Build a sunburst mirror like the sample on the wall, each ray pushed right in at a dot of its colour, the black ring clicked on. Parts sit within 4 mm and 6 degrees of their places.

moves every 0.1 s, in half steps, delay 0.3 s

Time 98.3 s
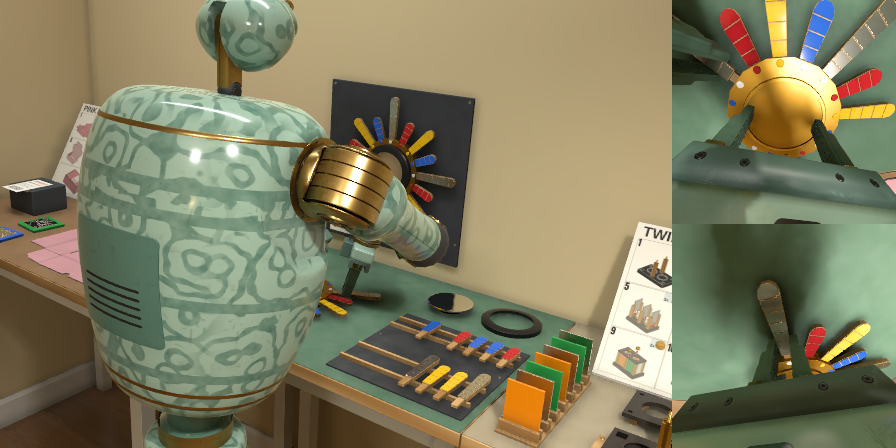C518 R512661628472596501495500400017e542602557 L487658628500600499409500459081e425570649

R496498501500500500510
R496498501500500500508
hold
R500500497
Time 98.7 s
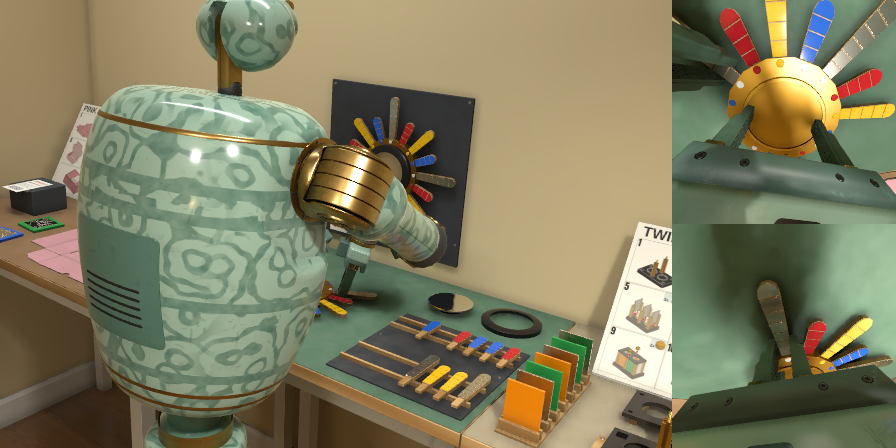C518 R510661628472596502494500400017e542602557 L487658628500600499409500459081e425570649

R500498497
R501484499
R507470496500498500500
R518462481500484500500
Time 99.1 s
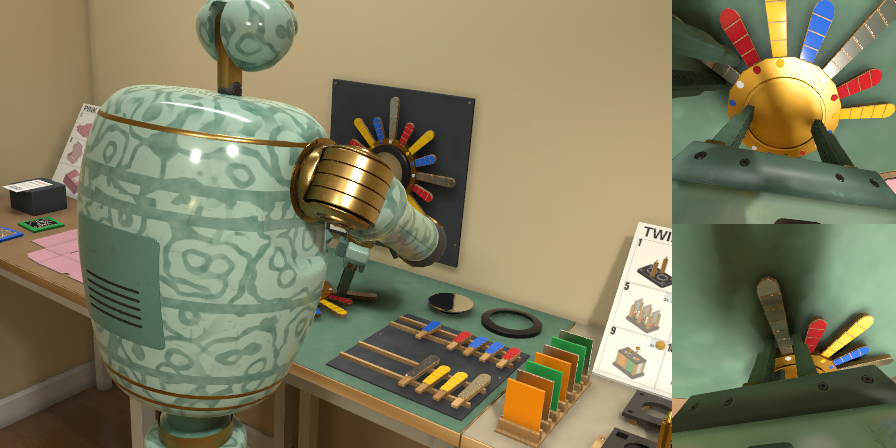C518 R509661628472596502494500400025e541602557 L487658628500600499409500459081e425570649

R532464464500470500500
R550474448500462500500 L499500499500506503500
R562484434500460500500 L499500499500510503500
R569492427500462500500 L499500499499514501500
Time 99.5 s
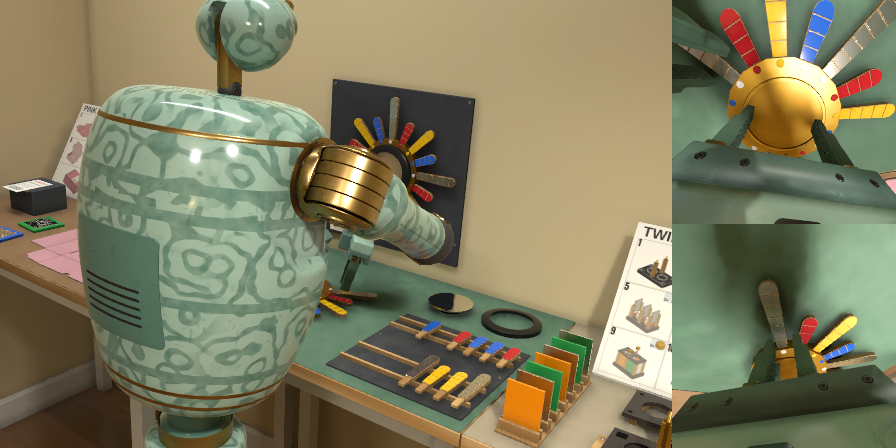C518 R512655626472596500502500400025e544601556 L487658628500600499409500459081e425570649

R571498423499462499500 L499500496499516501500
R572500422499460499500 L499500496500516503500
R572500422499460499500 L499500499500516503500
R574500423500460500500 L497500497500516503500
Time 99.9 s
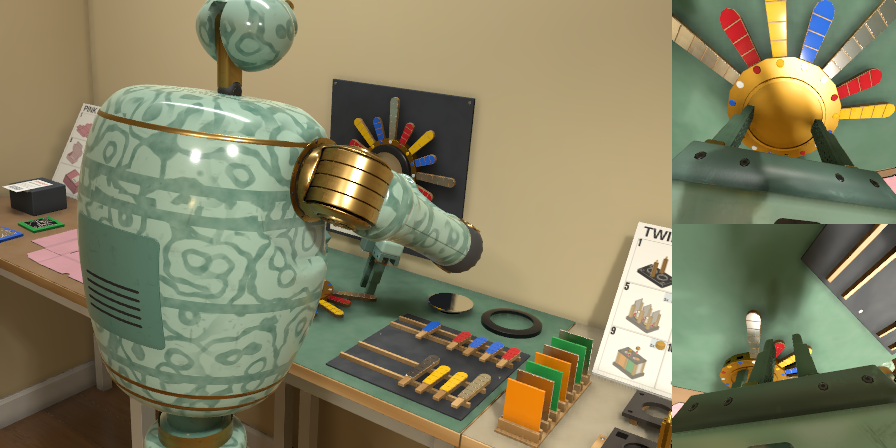C518 R525652612474596493529501404025e555600547 L487658629501600499406500465081e425570649

R572500422500460500500 L497500497500518503500
R568504429499462499500 L499500499500518503500
R562508437499462499500 L499500499500516503500
R547510450500462500500 L499500499500516503500
